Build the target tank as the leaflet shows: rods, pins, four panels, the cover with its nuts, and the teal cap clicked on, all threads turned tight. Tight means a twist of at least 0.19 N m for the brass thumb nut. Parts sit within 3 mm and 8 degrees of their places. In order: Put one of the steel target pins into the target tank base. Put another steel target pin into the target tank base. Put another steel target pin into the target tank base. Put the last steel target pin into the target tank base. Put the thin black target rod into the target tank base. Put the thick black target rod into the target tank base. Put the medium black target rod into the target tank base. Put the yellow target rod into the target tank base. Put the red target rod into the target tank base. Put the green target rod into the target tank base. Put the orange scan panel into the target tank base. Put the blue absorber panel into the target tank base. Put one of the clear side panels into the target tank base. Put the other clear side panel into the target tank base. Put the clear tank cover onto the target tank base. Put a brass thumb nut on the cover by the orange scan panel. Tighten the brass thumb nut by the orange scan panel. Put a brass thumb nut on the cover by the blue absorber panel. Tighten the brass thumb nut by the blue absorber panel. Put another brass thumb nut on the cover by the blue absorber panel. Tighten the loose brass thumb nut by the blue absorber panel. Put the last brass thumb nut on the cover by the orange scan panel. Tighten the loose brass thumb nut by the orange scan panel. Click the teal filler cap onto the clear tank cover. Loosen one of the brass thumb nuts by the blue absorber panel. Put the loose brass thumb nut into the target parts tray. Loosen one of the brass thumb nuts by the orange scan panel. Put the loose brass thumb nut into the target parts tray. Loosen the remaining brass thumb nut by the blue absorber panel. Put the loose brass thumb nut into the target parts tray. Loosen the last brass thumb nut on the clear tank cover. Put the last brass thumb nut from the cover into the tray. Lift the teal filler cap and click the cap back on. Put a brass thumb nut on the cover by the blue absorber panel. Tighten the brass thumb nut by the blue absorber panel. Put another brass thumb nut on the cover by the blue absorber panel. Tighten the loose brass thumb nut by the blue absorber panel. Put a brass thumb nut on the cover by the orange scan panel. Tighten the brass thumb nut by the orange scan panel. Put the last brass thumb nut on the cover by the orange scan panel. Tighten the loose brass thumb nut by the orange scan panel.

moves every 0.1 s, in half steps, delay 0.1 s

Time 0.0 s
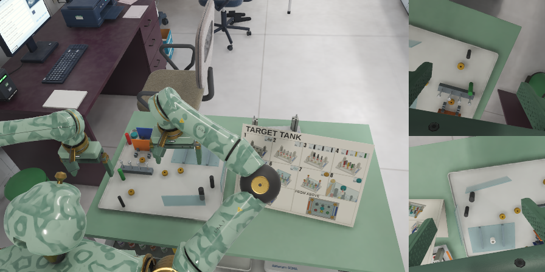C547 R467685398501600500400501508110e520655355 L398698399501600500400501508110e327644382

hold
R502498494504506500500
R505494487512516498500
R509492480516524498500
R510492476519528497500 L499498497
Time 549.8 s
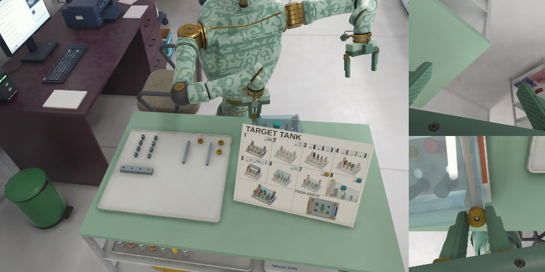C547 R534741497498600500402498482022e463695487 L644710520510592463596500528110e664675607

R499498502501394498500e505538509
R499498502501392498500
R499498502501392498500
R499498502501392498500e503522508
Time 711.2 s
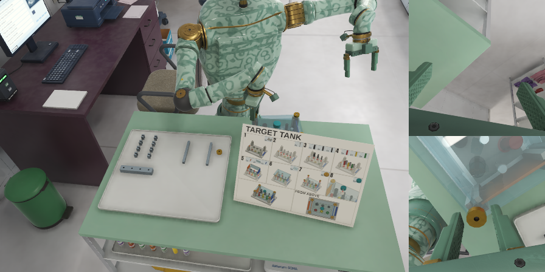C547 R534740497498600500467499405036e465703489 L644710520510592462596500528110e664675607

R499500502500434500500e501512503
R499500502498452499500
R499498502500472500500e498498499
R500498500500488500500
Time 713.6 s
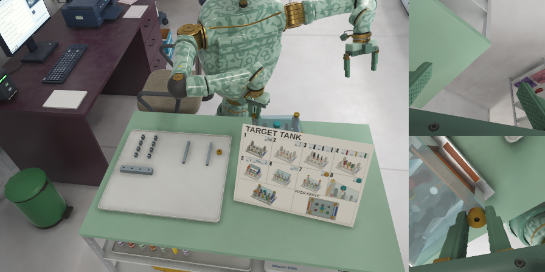C547 R533740497499600499419499559022e462684486 L643710520511592463596500528110e664675607

R500498500500608500500e504470500
R500498500500606500500
R500498500500606500500
R502498501500608500500
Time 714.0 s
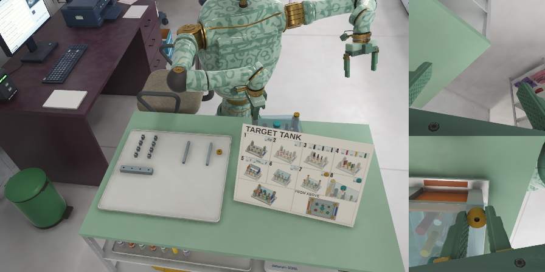C547 R533741497499600499486500599022e463677486 L643710520510592463596500528110e664675607

R500498500501608498500
R500498500501608498500
R500498500500606500500
R500498500500606500500e507470505
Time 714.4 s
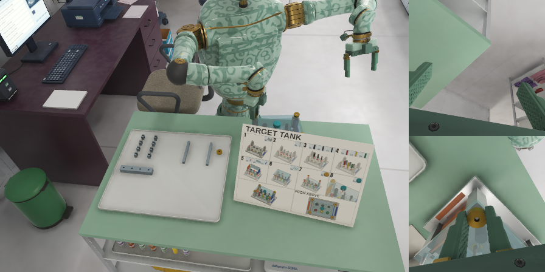C547 R533741497499600499562501578022e464669487 L644710520510592462596500528110e664675607

R500498500500608500500
R500498500500608500500
R500498500500602500500
R500498500500594500500
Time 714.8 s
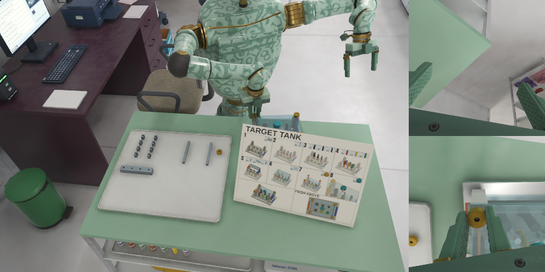C547 R533741497499600499599502510022e466662488 L644710520510592462596500528110e664675607

R500498500500580500500
R500498500500566500500
R500498500500544500500
R500498500500520500500
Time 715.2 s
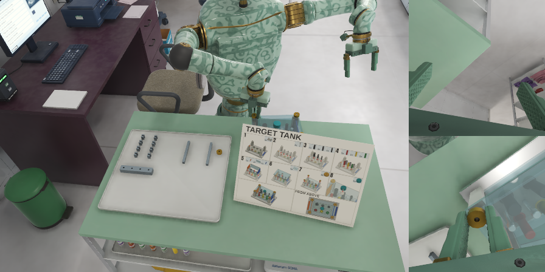C547 R533740497498600499590501456022e468655490 L644710520510592463596500528110e664675607

hold
hold
R500498500500500500514
hold
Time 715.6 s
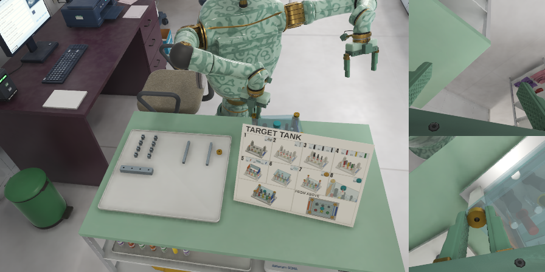C547 R533740497498600499587501451023e469654490 L644710520510592463596500528110e664675607

hold
hold
R498500499500492500500
R500500500500454500500
R499500502500412500500
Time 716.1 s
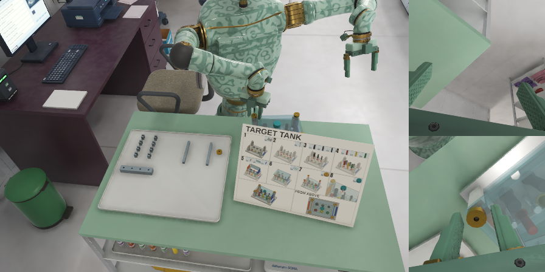C547 R533740496498600499588501453036e469654490 L644710520510592462596500528110e664675607

R497500501500392500500
R498500499500390500500e485542489
R500500500500388500500
R499500502500388500500
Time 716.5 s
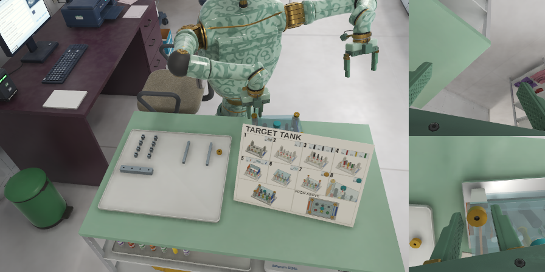C547 R533740497499600500597501524036e466662488 L643710520510592463596500528110e664675607

R499500502500390500500
R499500502500390500500
R500500500500390500500
R500498500500390500500
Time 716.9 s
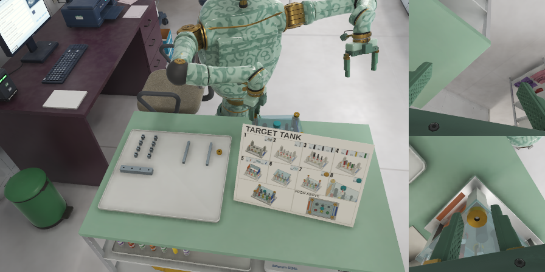C547 R533740497499600500547501588036e464670486 L644709520510592462596500528110e664675607

R500498500498388499500e499540497
R499500502498388499500
R499502502500388500500
R500500500500388500500
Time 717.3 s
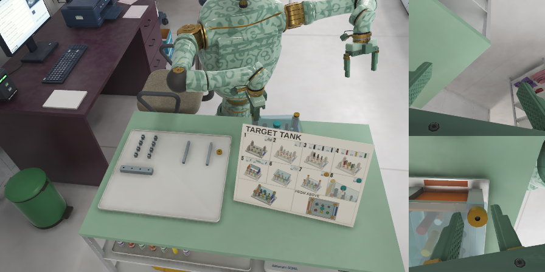C547 R533740497499600500467500594036e463678486 L644710520510592463596500528110e664675607

R500498500498390499500
R499500502498390499500
R499500502500390500500e503540503
R500500500500392500500
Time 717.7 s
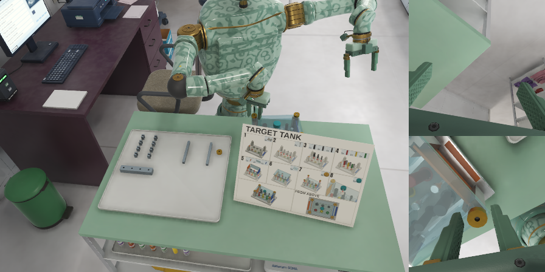C547 R533740497499600500408499538036e462685486 L644710520510592463596500528110e664675607

R500500500498390499500
R499500502498390499500
R499500502500390500500e507538505
R499500502500390500500
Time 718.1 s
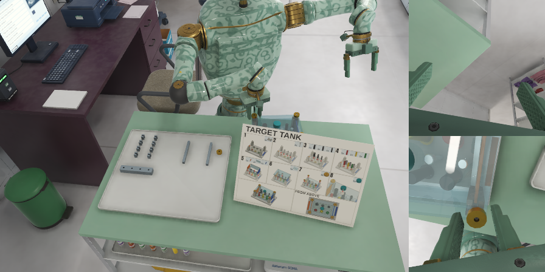C547 R533740497499600500409499458036e463693487 L644710520510592463596500528110e664675607

R500500500498392499500
R500500500498398499500
R499500502500412500500e508532508
R499500502500424500500
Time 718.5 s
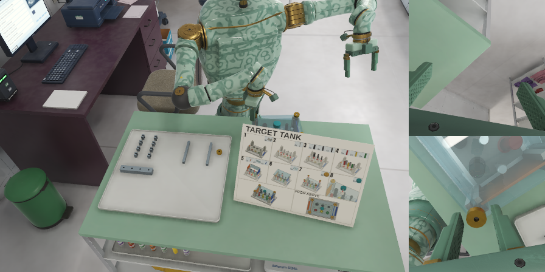C547 R534740497499600500467499406036e464701488 L644710520510592463596500528110e664675607

R500500500500444500500
R500498500500462500500
R499498502500480500500
R499500502
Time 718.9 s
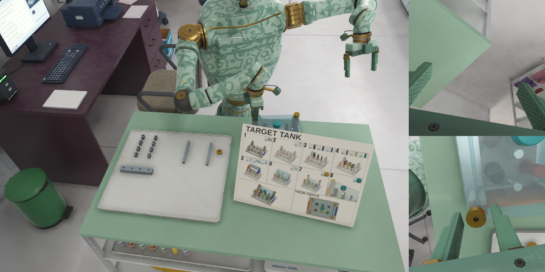C547 R534740497499600500511500401036e465705489 L644710520510592463596500528110e664675607

hold
R500500500500502500464
hold
hold
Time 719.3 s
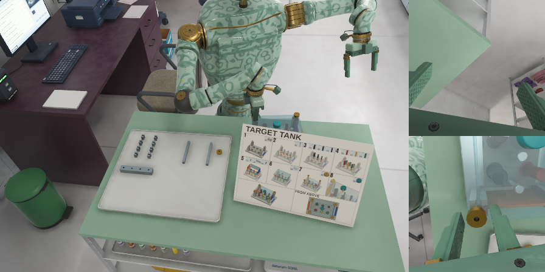C547 R534741497499600500514500401023e465705489 L644710520510592463596500528110e664675607

hold
R500498500499506502500
R500498500499544502500e499488497
R500498500500586500500
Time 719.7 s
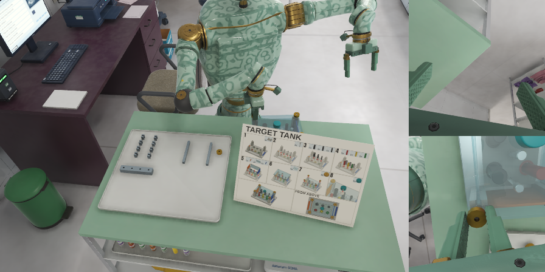C547 R534741497498600500508500400023e465705489 L644710520510592463596500528110e664675607

R498498499498604499500
R498498499500606500500
R498498499500606500500e494466493
R500498500500608500500
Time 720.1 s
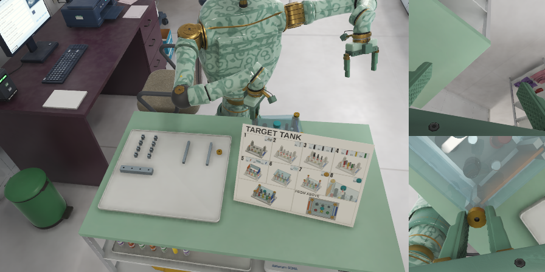C547 R534741497499600500437499423022e464698488 L644710520510592462596500528110e664675607

R500498500499608502500
R500498500499608502500
R500498500500608500500e500464496
R500498500500606500500
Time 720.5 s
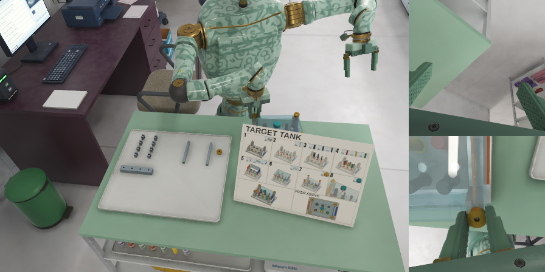C547 R533741497499600500400499492022e463690486 L643710520511592463596500528110e664675607

R500498500500606500500
R500498500500608500500
R500498500500608500500e503470499
R500498500500606500500
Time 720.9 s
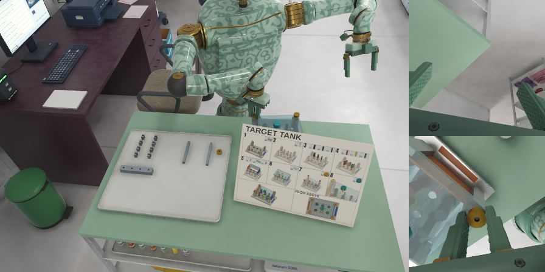C547 R533741497499600499426500567022e462683486 L643709520511592462596500528110e664675607

R500498500500608500500
R500498500502606501500
R500498500502608501500
R500498500500608500500
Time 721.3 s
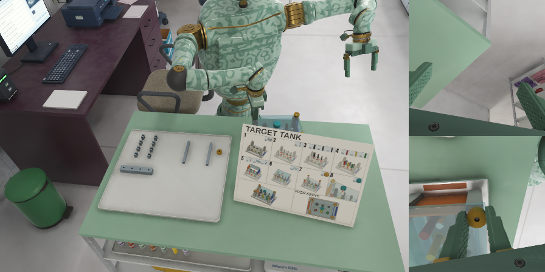C547 R533741497499600500496500600022e463676486 L643709520511592462596500528110e664675607

R500498500500606500500
R500498500500606500500e503474503
R500498500500608500500
R500498500500608500500
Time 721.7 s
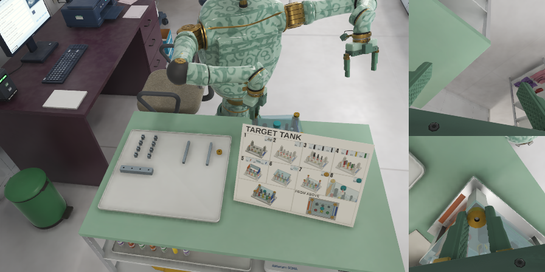C547 R533741497499600500570501572022e464669487 L644709520510592462596500528110e664675607

R500498500500606500500
R500498500500606500500
R500498500500598500500
R500498500500588500500
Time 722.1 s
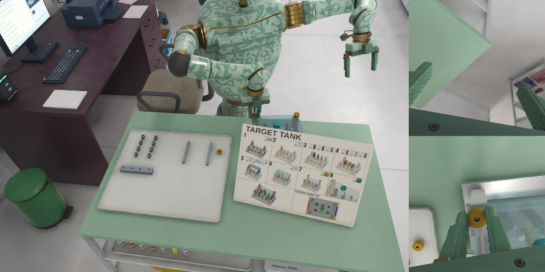C547 R533741497499600500600501501022e466661488 L644710520510592463596500528110e664675607

R500498500500574500500
R500498500500556500500
R500498500500532500500
hold
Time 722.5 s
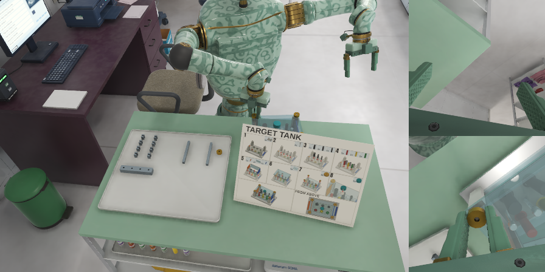C547 R533741497499600500588501453022e468655490 L644710520510592463596500528110e664675607

hold
R500498500500500500514
hold
hold
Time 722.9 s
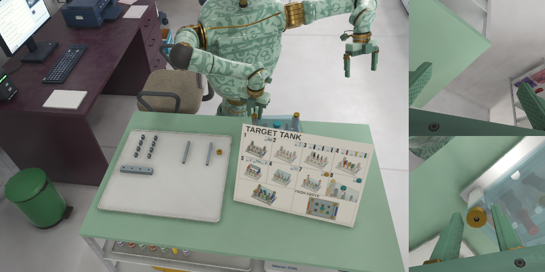C547 R533741497499600500587501451036e469655490 L644710520510592463596500528110e664675607

hold
R500500500500492500500
R500500500500454500500
R497500501500412500500
R497500501500392500500
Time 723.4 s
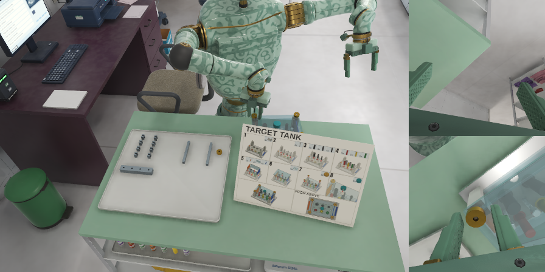C547 R533741496499600500593501464036e468656489 L644710520510592462596500528110e664675607

R499500502500390500500
R500500500500388500500
R500500500500388500500e491542492
R499500502500390500500
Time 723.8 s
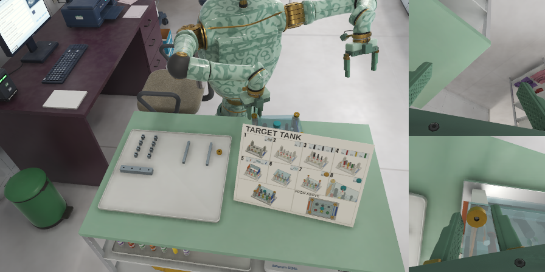C547 R533741497499600500590501544036e465664487 L644710520510592463596500528110e664675607

R499500502500390500500
R500498500498388499500
R500500500498390499500
R499500502500390500500
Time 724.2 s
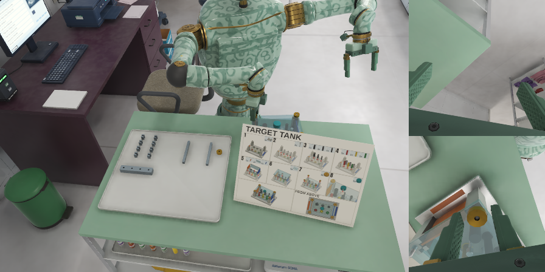C547 R533741497499600500528500596036e463672486 L644710520510592462596500528110e664675607

R499500502500390500500
R500500500498390499500e498540499
R500500500498388499500
R499500502500390500500
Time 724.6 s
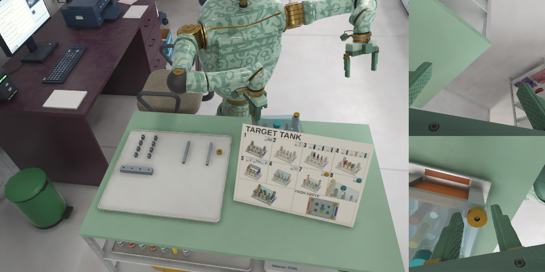C547 R533741497499600500448499585036e463680486 L644710520510592462596500528110e664675607

R499500502499388502500
R500498500498390499500
R500498500498390499500e498542504
R499500502500390500500
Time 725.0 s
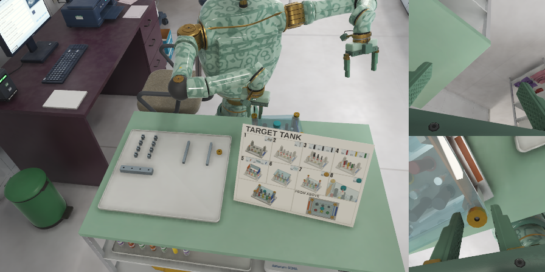C547 R534741497499600500402499519036e463687486 L644710520510592463596500528110e664675607

R499502502500390500500
R500500500500390500500
R500500500500390500500
R500500500498394499500e506538507
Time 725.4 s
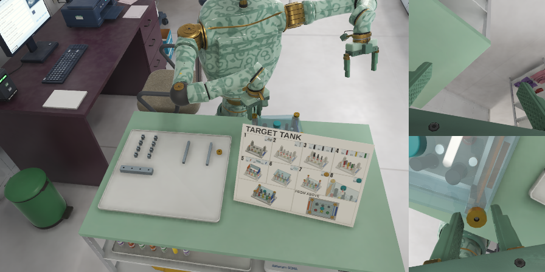C547 R534741497499600500420499440036e463695487 L644710520510592463596500528110e664675607

R499500502498398499500
R499500502500410500500
R500498500500422500500
R500498500500444500500e506522507
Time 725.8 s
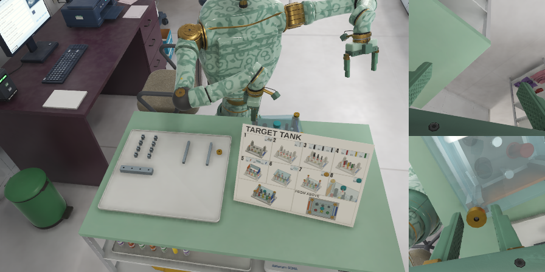C547 R534741497499600500482500402036e464702488 L644710520510592463596500528110e664675607

R499500502500462500500
R499500502500480500500
hold
hold
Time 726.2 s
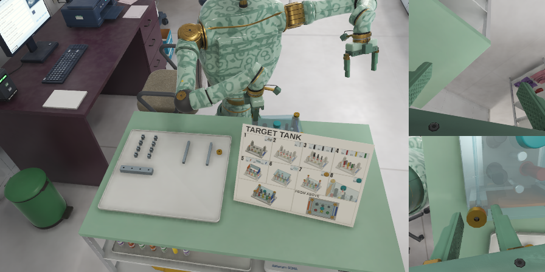C547 R534741497499600500514500401036e465706490 L644710520510592463596500528110e664675607

R500500500500500500464
hold
hold
hold
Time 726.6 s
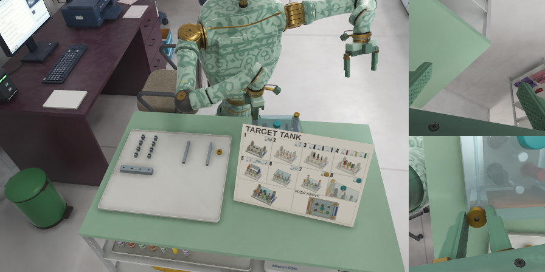C547 R534741497499600500515500401023e465706490 L644710520510592462596500528110e664675607

R498500499500508500500
R498500499500546500500
R498500499500586500500
R498500499499604502500e493466491
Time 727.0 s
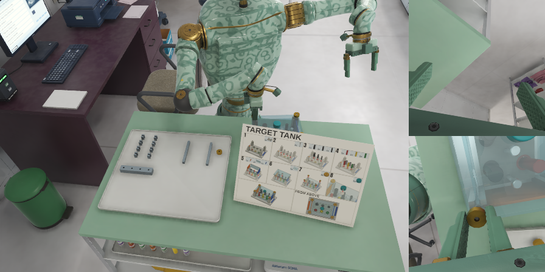C547 R534741497499600500492500400023e465704489 L644710520510592462596500528110e664675607

R498500499499608502500
R500498500499608502500
R500500500499610502500
R500500500500608500500e496466494
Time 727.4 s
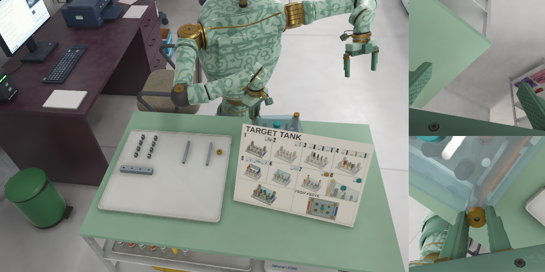C547 R534741497499600500422499437022e463696487 L643709520511592463596500528110e664675607

R500500500500606500500
R500498500500606500500
R500498500500606500500
R500498500500608500500e501470498
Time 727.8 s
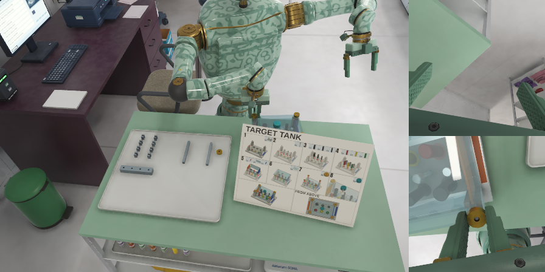C547 R533741497499600500401499512022e462689486 L643710520511592463596500528110e664675607

R500498500502608501500
R500498500502606501500
R500498500500608500500
R500498500500608500500
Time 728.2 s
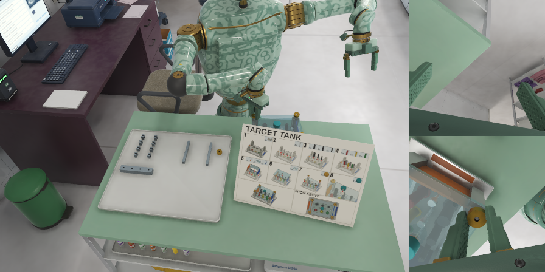C547 R533741497499600500440500580022e462682486 L643709520511592462596500528110e664675607

R500498500500608500500
R500498500502606501500
R500498500502608501500e506472502
R500498500500608500500
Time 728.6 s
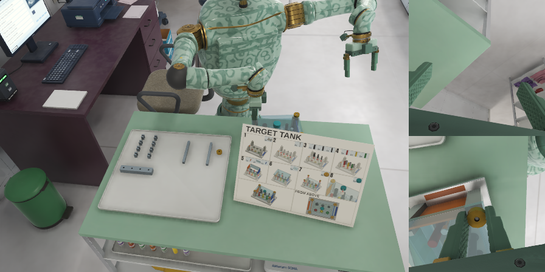C547 R533741497499600500517500599022e463673486 L643710520511592463596500528110e664675607

R500498500500606500500
R500498500500608500500
R500498500500608500500
R500498500500606500500
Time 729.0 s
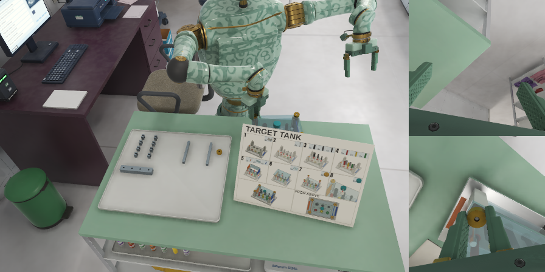C547 R533741497499600500583501556022e465667487 L643710520511592462596500528110e664675607

R500498500500606500500
R500498500500598500500
R500498500500588500500
R500498500500574500500e508482506
